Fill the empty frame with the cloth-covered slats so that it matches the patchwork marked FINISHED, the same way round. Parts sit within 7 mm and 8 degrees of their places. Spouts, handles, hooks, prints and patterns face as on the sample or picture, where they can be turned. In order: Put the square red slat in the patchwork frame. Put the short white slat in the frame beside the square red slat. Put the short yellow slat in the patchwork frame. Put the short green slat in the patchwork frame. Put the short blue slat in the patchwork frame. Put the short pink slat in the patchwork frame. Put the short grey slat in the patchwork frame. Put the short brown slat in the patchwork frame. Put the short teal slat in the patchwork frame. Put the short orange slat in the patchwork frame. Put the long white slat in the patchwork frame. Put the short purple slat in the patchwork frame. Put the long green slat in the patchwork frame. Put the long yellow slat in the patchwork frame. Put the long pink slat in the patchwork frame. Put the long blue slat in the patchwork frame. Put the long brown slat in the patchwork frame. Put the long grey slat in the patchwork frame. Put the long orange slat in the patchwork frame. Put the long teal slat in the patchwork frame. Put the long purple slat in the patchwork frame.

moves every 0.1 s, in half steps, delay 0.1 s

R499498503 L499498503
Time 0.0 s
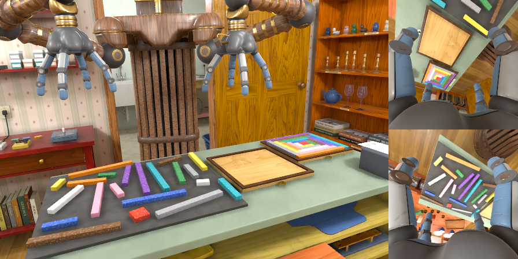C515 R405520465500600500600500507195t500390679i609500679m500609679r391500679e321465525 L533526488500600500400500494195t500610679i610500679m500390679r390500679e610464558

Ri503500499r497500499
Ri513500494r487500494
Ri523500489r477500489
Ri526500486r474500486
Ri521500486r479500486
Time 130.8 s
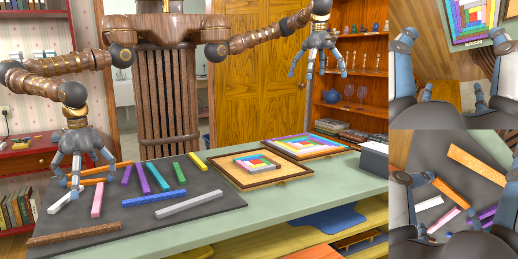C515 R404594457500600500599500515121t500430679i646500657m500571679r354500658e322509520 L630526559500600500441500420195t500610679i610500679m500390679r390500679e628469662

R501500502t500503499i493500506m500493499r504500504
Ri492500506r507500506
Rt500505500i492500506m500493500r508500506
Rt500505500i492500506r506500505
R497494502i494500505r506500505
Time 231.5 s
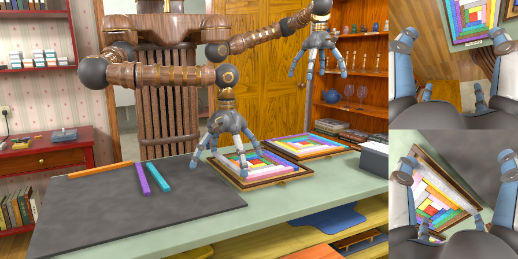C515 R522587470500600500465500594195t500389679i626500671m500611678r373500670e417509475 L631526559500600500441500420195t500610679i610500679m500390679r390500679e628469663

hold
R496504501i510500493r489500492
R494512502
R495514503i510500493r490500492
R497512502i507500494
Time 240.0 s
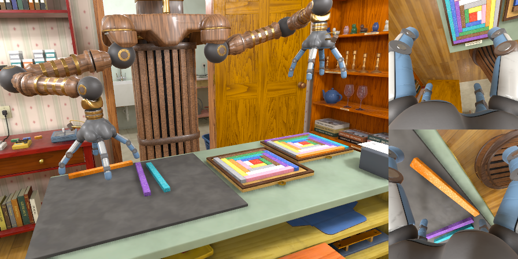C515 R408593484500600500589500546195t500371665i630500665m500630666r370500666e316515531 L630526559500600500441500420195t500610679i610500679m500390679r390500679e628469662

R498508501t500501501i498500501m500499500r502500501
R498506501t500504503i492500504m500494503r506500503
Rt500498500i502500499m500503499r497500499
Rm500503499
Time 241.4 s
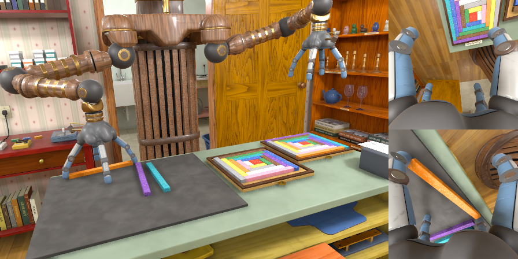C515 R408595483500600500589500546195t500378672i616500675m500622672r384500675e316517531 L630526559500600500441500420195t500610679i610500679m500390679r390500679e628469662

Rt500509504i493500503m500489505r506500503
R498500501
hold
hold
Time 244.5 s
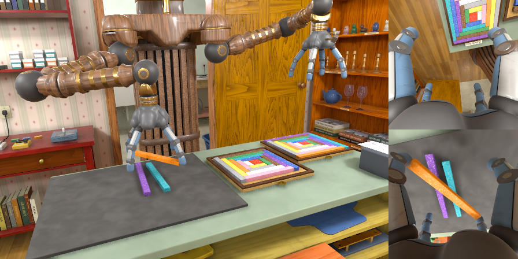C515 R460581473500600500581500442195t500380672i608500678m500622672r391500678e358519490 L631526559500600500441500420195t500610679i610500679m500390679r390500679e628469663

R562498488500538500500e565504471
R560498489500536500500e566500473
R560498489499536498500e564502476
R560498489499538498500
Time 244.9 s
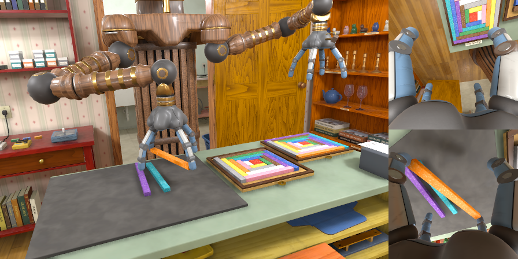C515 R474581470499600501561501421195t500380672i608500678m500622672r391500678e372520484 L631526559500600500441500420195t500610679i610500679m500390679r390500679e628469663

R560498489499538498500
R560498489499538498500
R560498489499538498500
R560498489499536498500e563500486
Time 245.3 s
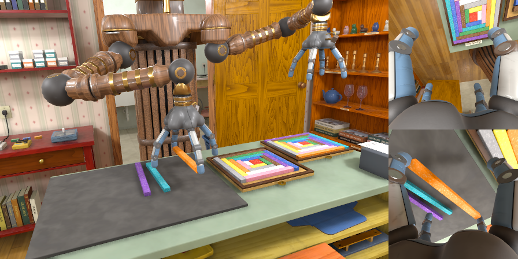C515 R488581467500600501535501406195t500380672i608500678m500622672r391500678e386522480 L631526559500600500441500420195t500610679i610500679m500390679r390500679e628469663

R562498488499536498500e564496488
R560498486499538498500
R560500489497538499500
R560500489497536499500
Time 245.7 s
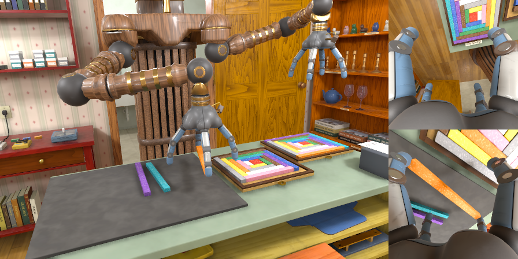C515 R502581464500600501507501400195t500380672i608500678m500622672r391500678e399522478 L631526559500600500441500420195t500610679i610500679m500390679r390500679e628469663

R560498489499536498500
R560496489499538498500e564496498
R560498489499538498500e569494499
R560498489499536498500e569496502
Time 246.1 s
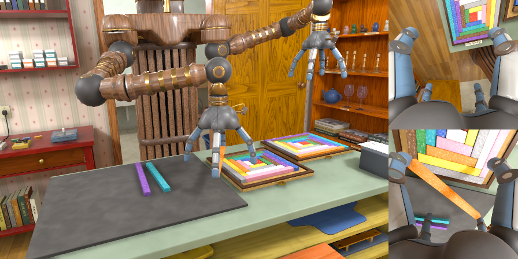C515 R516582461500600501478501403195t500380672i608500678m500622672r391500678e414522477 L631526559500600500441500420195t500610679i610500679m500390679r390500679e628469663

R560498489499536498500e568496505
R560496489497538499500e568494507
R560498489497538499500e567496510
R562500488498536497500e566496511
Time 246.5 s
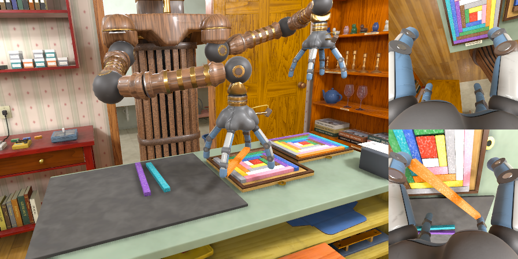C515 R530581458499600501450500413195t500380672i608500678m500622672r391500678e428521478 L631526559500600500441500420195t500610679i610500679m500390679r390500679e628469663

R560502489498536497500
R555506489499538498500
R551510490499538498500
R547512490497538499500
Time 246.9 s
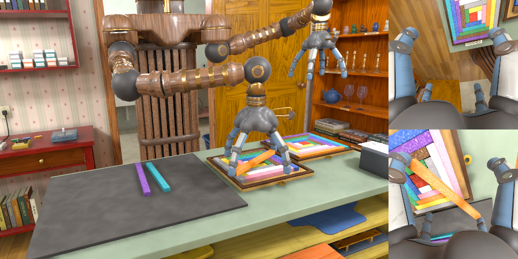C515 R544583455500600501427500431195t500380672i608500678m500622672r391500678e443520481 L631526559500600500441500420195t500610679i610500679m500390679r390500679e628469663

R533510495497528499500
R513504498499512498500
hold
hold
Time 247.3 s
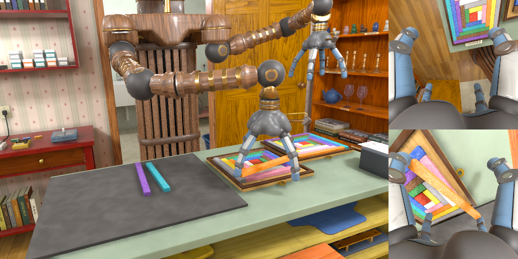C515 R552585454500600500415500448195t500380672i608500678m500622672r391500678e451520484 L631526559500600500441500420195t500610679i610500679m500390679r390500679e628469663

hold
hold
hold
hold
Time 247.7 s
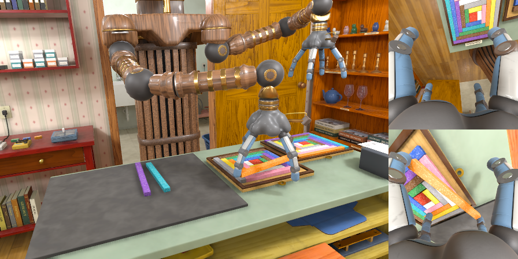C515 R551585454500600500415500447195t500380672i608500678m500622672r391500678e451521484 L631526559500600500441500420195t500610679i610500679m500390679r390500679e628469663

hold
hold
R509504499500514500500
R521512495500526500500e538492513
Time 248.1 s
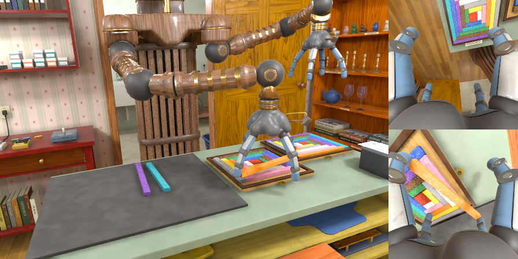C515 R552585453500600500414500448195t500380672i608500678m500622672r391500678e451521484 L631526559500600500441500420195t500610679i610500679m500390679r390500679e628469663

R522514497500524500500e541494514
R516510499498516501500
R508506502499510498500
R503502501499506498500
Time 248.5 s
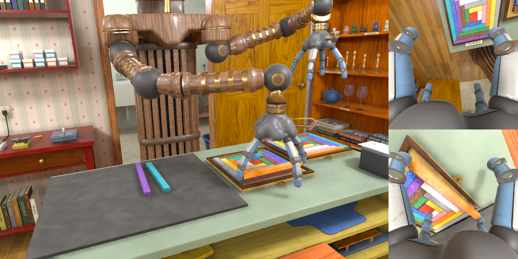C515 R557588453499600500407500463195t500380672i608500678m500622672r391500678e457520486 L631526559500600500441500420195t500610679i610500679m500390679r390500679e628469663

hold
R498498501
hold
hold
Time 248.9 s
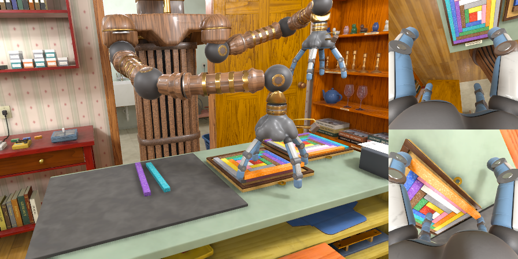C515 R557588452500600500407500464195t500380672i608500678m500622672r391500678e458520486 L631526559500600500441500420195t500610679i610500679m500390679r390500679e628469663

Ri505500498m500489505r495500498
Rt500506503m500491504
hold
Ri505500498r495500498
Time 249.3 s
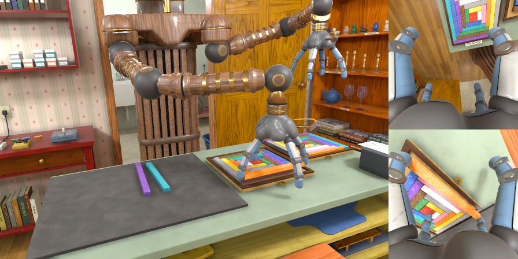C515 R557588452500600500407500464195t500380673i612500677m500622672r387500676e458520486 L631526559500600500441500420195t500610679i610500679m500390679r390500679e628469663

hold
Ri505500498r495500498
Ri505500498r495500498
hold
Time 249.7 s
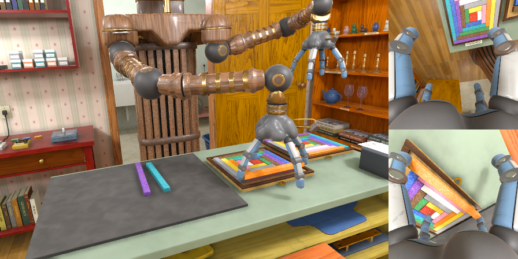C515 R557588452500600500407500464195t500380673i617500675m500622672r382500674e458520486 L631526559500600500441500420195t500610679i610500679m500390679r390500679e628469663

Ri505500498r495500498
hold
hold
R499504503i514500492r488500492
R499512503
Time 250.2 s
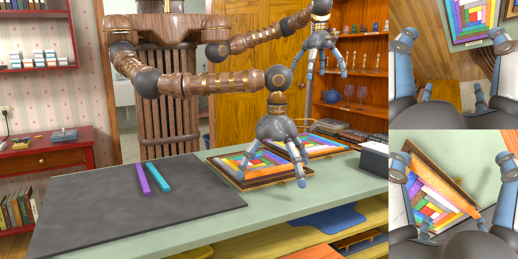C515 R557588452500600500407500464195t500380673i623500672m500622672r377500672e458520486 L631526559500600500441500420195t500610679i610500679m500390679r390500679e628469663

R498514504i512500492r488500492
R497510502i508500493r491500493
R495506503
R496504505
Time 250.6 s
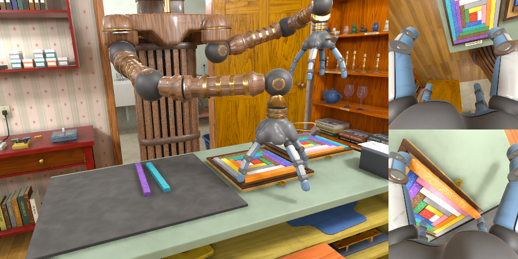C515 R557591453500600500407500464195t500380673i638500662m500622672r362500662e458522487 L631526559500600500441500420195t500610679i610500679m500390679r390500679e628469663

R497502507
R496502508
R496502505
R497502502
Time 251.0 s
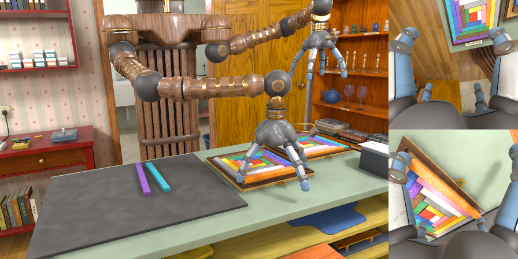C515 R557593454500600500407500464195t500380673i638500661m500622672r361500661e457523487 L631526559500600500441500420195t500610679i610500679m500390679r390500679e628469663

R497502502
hold
hold
hold
Rt500495497m500511493
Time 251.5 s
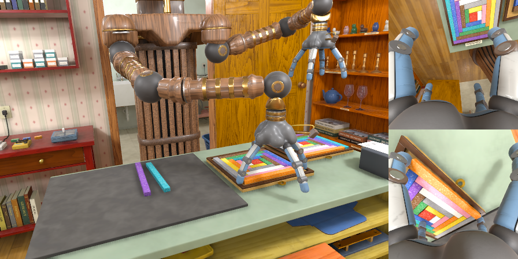C515 R557593454500600500407500464195t500380673i638500661m500622672r361500661e457523487 L631526559500600500441500420195t500610679i610500679m500390679r390500679e628469663

Rt500492495
Rt500491494m500512492
Rt500498499m500504497
Rt500503502m500499501
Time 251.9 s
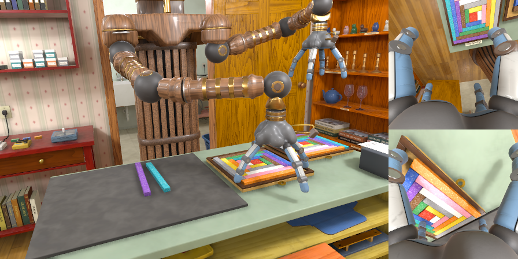C515 R557593454500600500407500464195t500372668i638500661m500632666r361500661e457523487 L631526559500600500441500420195t500610679i610500679m500390679r390500679e628469663

Rt500505504m500496503
Rt500504503
Rm500498502
Rt500500501
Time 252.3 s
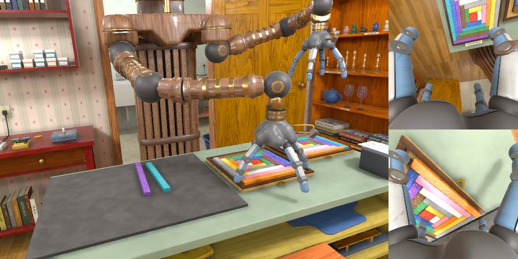C515 R557593454500600500407500464195t500376671i638500661m500630667r361500661e457523487 L631526559500600500441500420195t500610679i610500679m500390679r390500679e628469663

Rt500499500
Rt500499499
Rt500499499
hold
R497492499t500501500
R498482501t500501500
R497472502
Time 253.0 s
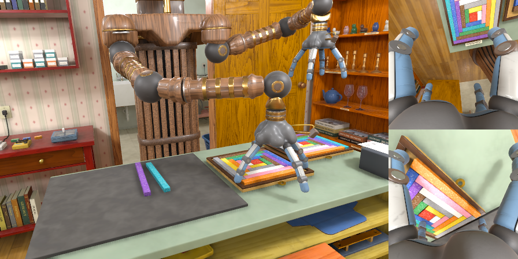C515 R557593454500600500407500464195t500376671i638500661m500630668r361500661e457523487 L631526559500600500441500420195t500610679i610500679m500390679r390500679e628469663

R495464503t500501500
R487462502500496500500t500501501
R476464504500490500500e483482490
R460472505500484500500
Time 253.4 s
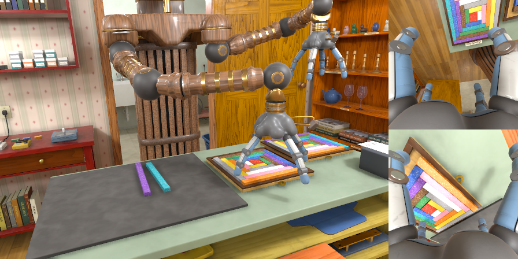C515 R556586454500600500407500463195t500377671i638500661m500630668r361500661e456521486 L631526559500600500441500420195t500610679i610500679m500390679r390500679e628469663

R447480507500476500500
R432490510502470499500t500499499
R423492511503466501500e429506480
R416496511501464502500
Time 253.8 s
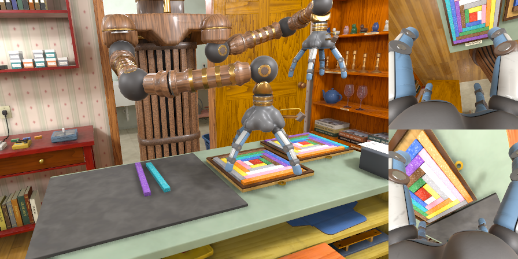C515 R545582455501600499415500448195t500377672i638500661m500630668r361500661e443521481 L631526559500600500441500420195t500610679i610500679m500390679r390500679e628469663

R413498510501462502500t500501500
R413500510501462502500
R414500512501462502500t500501501e421506493
R412500513503464501500e422502495
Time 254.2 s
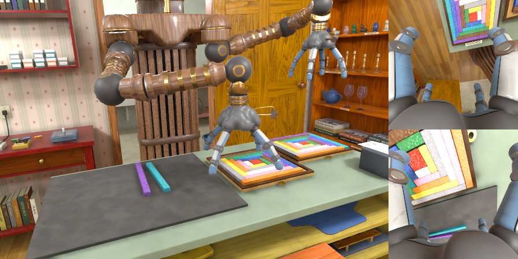C515 R527581457501600499433500426195t500377671i638500661m500630668r361500661e425523478 L631526559500600500441500420195t500610679i610500679m500390679r390500679e628469663

R413498510503464501500e424502498
R413500510501462502500
R414500512501462502500t500499500
R413498510502464503500
